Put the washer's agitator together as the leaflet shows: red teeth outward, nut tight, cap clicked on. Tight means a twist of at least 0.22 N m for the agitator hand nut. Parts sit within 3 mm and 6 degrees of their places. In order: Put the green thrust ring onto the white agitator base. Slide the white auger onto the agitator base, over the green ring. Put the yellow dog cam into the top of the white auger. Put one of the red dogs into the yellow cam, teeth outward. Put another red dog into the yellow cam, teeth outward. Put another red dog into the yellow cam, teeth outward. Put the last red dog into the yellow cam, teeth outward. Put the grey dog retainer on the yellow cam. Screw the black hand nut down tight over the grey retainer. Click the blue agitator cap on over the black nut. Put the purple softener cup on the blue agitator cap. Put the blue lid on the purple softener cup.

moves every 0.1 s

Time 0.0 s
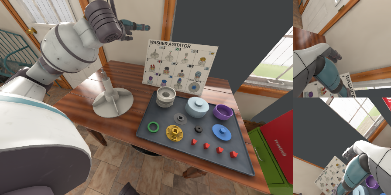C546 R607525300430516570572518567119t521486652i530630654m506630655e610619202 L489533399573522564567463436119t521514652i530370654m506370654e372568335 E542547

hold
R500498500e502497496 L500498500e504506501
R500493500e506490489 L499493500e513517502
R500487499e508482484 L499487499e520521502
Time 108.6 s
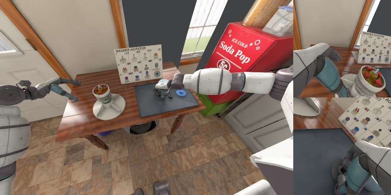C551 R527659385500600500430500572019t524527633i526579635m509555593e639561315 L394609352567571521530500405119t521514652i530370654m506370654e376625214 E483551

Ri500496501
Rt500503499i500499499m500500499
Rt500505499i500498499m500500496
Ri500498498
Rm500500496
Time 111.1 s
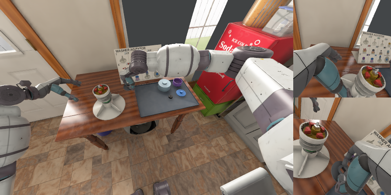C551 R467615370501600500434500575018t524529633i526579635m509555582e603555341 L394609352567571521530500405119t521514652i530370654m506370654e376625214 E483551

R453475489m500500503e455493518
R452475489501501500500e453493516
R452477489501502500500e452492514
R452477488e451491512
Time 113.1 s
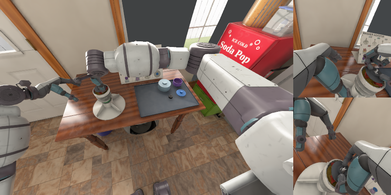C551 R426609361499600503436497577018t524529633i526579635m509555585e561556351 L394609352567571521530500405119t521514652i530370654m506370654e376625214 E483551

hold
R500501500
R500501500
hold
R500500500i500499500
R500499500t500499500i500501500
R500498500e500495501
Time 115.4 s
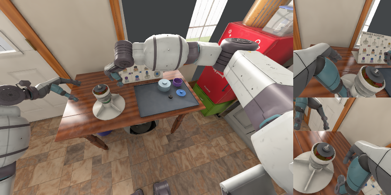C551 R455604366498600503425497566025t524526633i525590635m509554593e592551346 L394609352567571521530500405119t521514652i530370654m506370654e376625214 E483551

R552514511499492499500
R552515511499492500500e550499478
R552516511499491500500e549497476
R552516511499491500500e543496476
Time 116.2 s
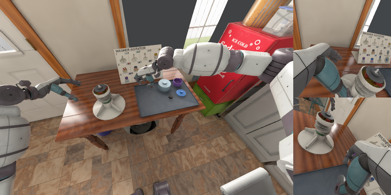C551 R499619376499600502411498545025t524526633i525590635m509554593e631551326 L394609352567571521530500405119t521514652i530370654m506370654e376625214 E483551

R551518512499492500500e527496477
R550519511499492500500e524498478
R550521510499492499500
R550521510499492499500
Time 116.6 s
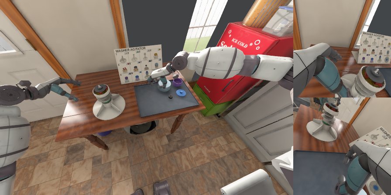C551 R521627381499600501406499534025t524526633i525590635m509554593e642550316 L394609352567571521530500405119t521514652i530370654m506370654e376625214 E483551

R549520511500491499500
R549523511500491499500
R546525510500492500500e510503488
R542526509499493500500e507503491
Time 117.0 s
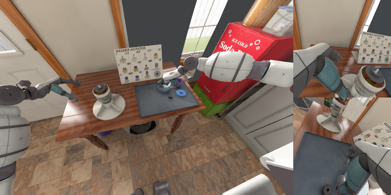C551 R542637385500600500403499522025t524526633i525590635m509554593e648552309 L394609352567571521530500405119t521514652i530370654m506370654e376625214 E483551

R531523507500494499500
R519518504500496499500
R508511501
R502504500
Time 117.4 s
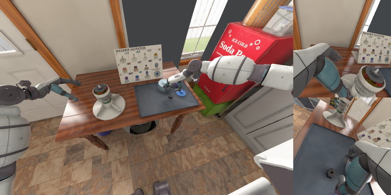C551 R551645387500600500401500516025t524526633i525590635m509554593e648554307 L394609352567571521530500405119t521514652i530370654m506370654e376625214 E483551

hold
R500500500
R500501500
R500508495500499500500
R500516490500498500500
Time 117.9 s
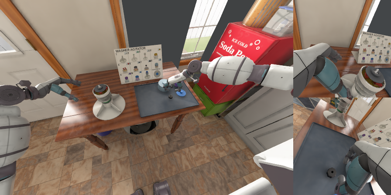C551 R551646387500600500401500516025t524526633i525590635m509554593e648554307 L394609352567571521530500405119t521514652i530370654m506370654e376625214 E483551

R500521488
R500522489500499500500
R500520493
R500516497
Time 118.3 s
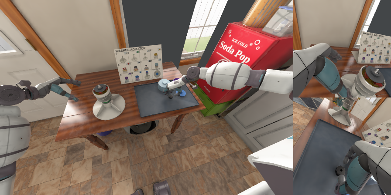C551 R551654383500600500401500514025t524526633i525590635m509554593e648557307 L394609352567571521530500405119t521514652i530370654m506370654e376625214 E483551

R500512499
R500510500e498501502
R500506500e498499503
hold
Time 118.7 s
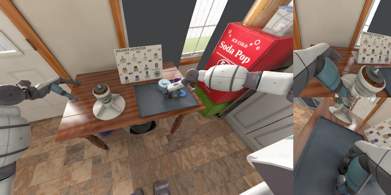C551 R551659382500600500401500514025t524526633i525590635m509554593e647558307 L394609352567571521530500405119t521514652i530370654m506370654e376625214 E483551

hold
hold
Rt500503500i500496500
Rt500505500i500495500
Ri501495500
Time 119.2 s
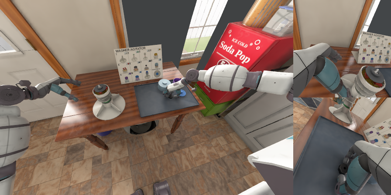C551 R551659382500600500401500514021t524529633i525587635m509554593e647558307 L394609352567571521530500405119t521514652i530370654m506370654e376625214 E483551

Rt500503500i501495500
Rt500502500i501495500
Rt500502500i500495500
Rt500501500i500499500
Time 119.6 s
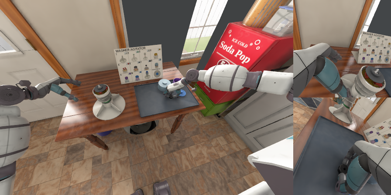C551 R551659382500600500401500514016t524532633i526582635m509554593e647558307 L394609352567571521530500405119t521514652i530370654m506370654e376625214 E483551

Rt500501499i500498498m500500499
Rt501504498i501495497m500500496
Rt500507498i501492497
Rt500506498i501493498m500500496
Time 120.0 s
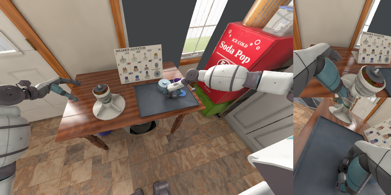C551 R551659382500600500401500514014t525533633i526580635m509554589e647558307 L394609352567571521530500405119t521514652i530370654m506370654e376625214 E483551

Rt500507498i501491497m500500496
Rm500500496
Rm500500496
Rm500500496
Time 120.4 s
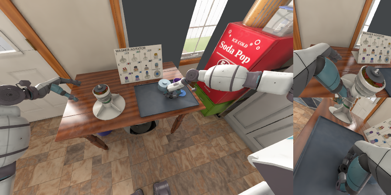C551 R551659382500600500401500514013t524534633i526581635m509554584e647558307 L394609352567571521530500405119t521514652i530370654m506370654e376625214 E483551

R498495500500499500500
R496487499500497500500m500500496
R487478498500492500500
R475473495500485500500
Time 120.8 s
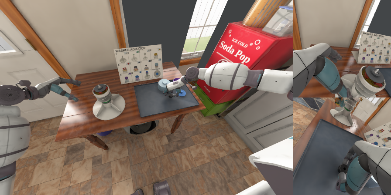C551 R550655382500600500401500511013t524534633i526581635m509554580e647557308 L394609352567571521530500405119t521514652i530370654m506370654e376625214 E483551

R464471494500479500500m500502499
R457471493499476500500e475500527
R453472492499475500500e470500530
R452472492499475500500e466500531
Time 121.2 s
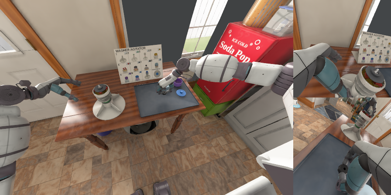C551 R532642378500600501403500475014t524534633i526581635m509556579e638557318 L394609352567571521530500405119t521514652i530370654m506370654e376625214 E483551

R452474491499476500500e462502532
R452475492499476500500e459501532
R452476492500475500500e457499531
R452476492500475500500e454497530
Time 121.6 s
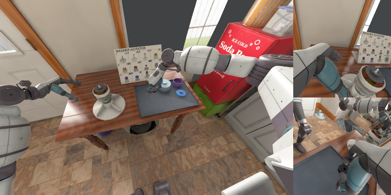C551 R511631375500600501419500442014t524534633i526581635m509556579e621557331 L394609352567571521530500405119t521514652i530370654m506370654e376625214 E483551

R452477491499476499500e450497529
R451477491499476500500e447496528
R451478491500476500500e445495525
R452478492500476500500e443495522
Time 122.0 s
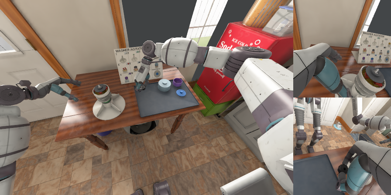C551 R491621370500600500445500417014t524534633i526581635m509556579e599556343 L394609352567571521530500405119t521514652i530370654m506370654e376625214 E483551

R451477492500476500500e439492520
R451479491500476499500e437491517
R450479491500476499500e436490513
R450479491500476500500e434489510
